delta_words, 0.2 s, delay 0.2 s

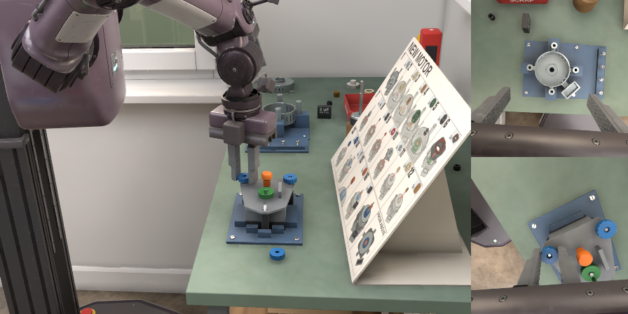R -5 502 979, 0 100 0, 89 0 -45, 24. L 35 425 1361, 30 95 -4, -14 0 -99, 110. Base. Camera 571, -2 43 90, 100 4 0

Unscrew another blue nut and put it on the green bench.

R right 0 ccw 55 close 23 L right 0 B500500500
